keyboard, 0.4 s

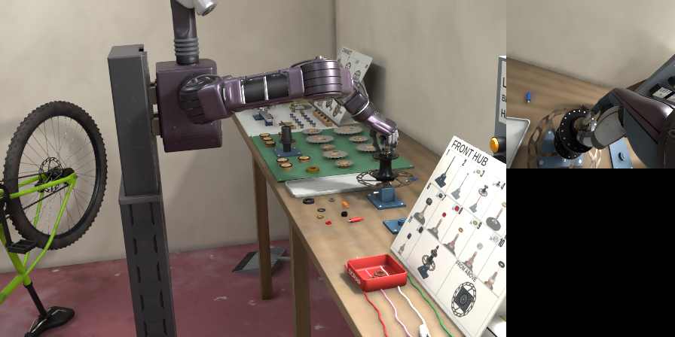R 331 512 1725, 7 97 23, 96 -1 -27, 15, tips 13 20 105, 13 59 105, 5 37 62, -9 34 56, -18 33 50. Base. Camera 673, -2 30 95, 100 6 0

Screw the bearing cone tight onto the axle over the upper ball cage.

> d2 w2 q29 j1 x6 thumb 0 1 0 index 0 -2 0 middle 1 0 0 ring 1 0 0
